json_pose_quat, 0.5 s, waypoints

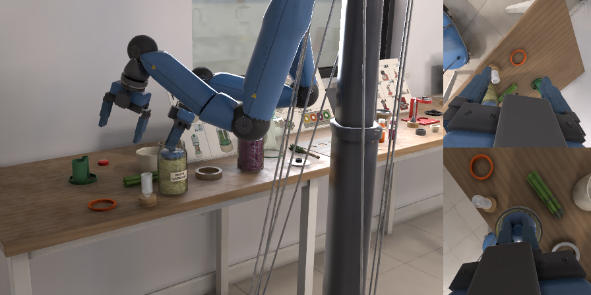R 402 -164 153, 43 7 -90, 15 -99 0, 21. L 509 56 255, 32 -13 -94, 89 -28 35, 94. Base. Camera 233 1425 597, 1 -96 -27, -100 -1 0
{"right": {"position": [0.402, -0.164, 0.153], "rotation": [0.019, -0.971, -0.074, -0.225], "gripper": 0.021}, "left": {"position": [0.509, 0.056, 0.255], "rotation": [0.151, 0.796, 0.579, 0.091], "gripper": 0.094}, "base": [0.000, 0.000, 0.000]}

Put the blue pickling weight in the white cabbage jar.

{"right": {"position": [0.402, -0.164, 0.149], "rotation": [0.019, -0.971, -0.075, -0.226], "gripper": 0.036}, "left": {"position": [0.509, 0.056, 0.256], "rotation": [0.153, 0.794, 0.582, 0.090]}}
